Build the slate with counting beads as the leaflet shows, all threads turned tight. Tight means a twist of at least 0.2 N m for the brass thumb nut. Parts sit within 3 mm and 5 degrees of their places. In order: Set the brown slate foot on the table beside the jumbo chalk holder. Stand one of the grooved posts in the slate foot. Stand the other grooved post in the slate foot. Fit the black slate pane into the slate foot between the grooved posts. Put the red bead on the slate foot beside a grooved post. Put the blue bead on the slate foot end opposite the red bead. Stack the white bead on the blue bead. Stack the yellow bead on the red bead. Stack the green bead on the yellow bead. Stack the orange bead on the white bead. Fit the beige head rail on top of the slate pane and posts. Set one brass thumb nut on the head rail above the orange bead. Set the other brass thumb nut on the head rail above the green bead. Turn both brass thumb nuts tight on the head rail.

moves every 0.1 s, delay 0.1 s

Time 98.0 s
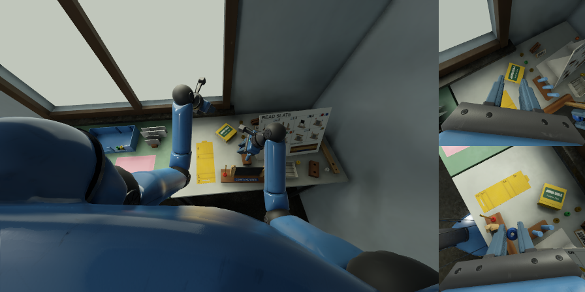C560 R525661340458588519530493595025e554650260 L489639387537579550581500441033e458646300

hold
hold
R500500500500500500500
hold
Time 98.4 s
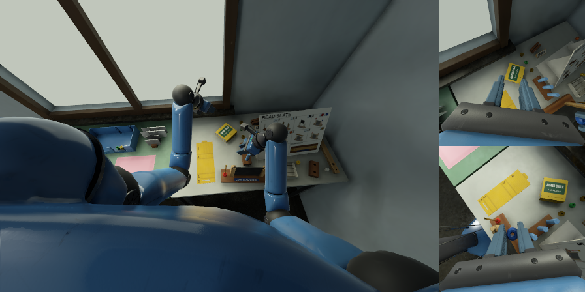C560 R526660339457588519538499592025e554650259 L489639387536579550581500441033e458646300

hold
B500496503
B499488507
B498480512
B498472516
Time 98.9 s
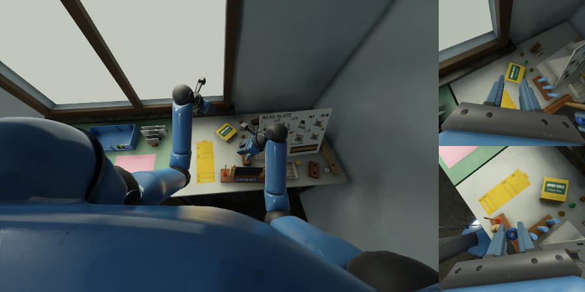C560 R526660338457589518538499592025e554650259 L490639387537579550581499441033e459646300

B498464520
B498457524
B498453528
B498449530
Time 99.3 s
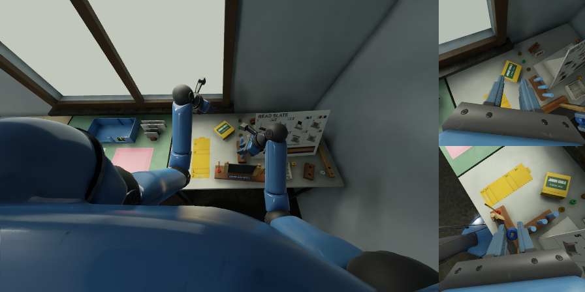C560 R526660339457588519538499592025e552650260 L489639388537579550581500441033e456646301

B497445532
B497442534
R501499499 B497441535
B498440535
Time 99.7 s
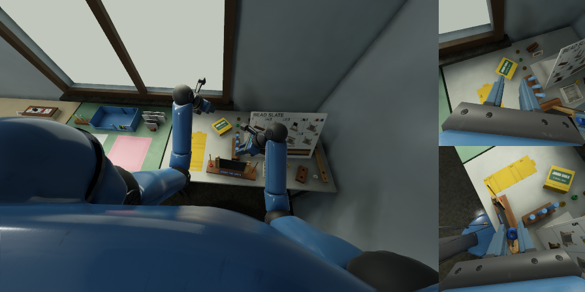C560 R526660339457588519538499592025e552650260 L489639387537579550581500441033e456646301

B498441535
B498443534
B497447531
B497451528
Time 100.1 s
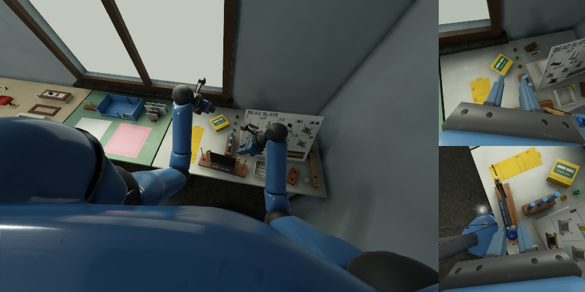C560 R525660339457588519538499592025e551650260 L489639388536579550581500441033e456646301

B498456526
B498462523
B498469518
B498477514
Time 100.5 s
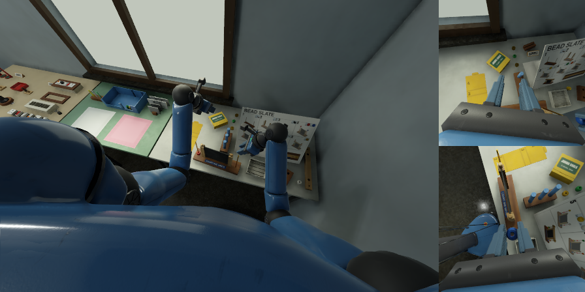C560 R525660339457588519538499592025e552650260 L489638388536579550581500441033e456646301

B499485509
L497500501500500500500 B500493504
hold
hold
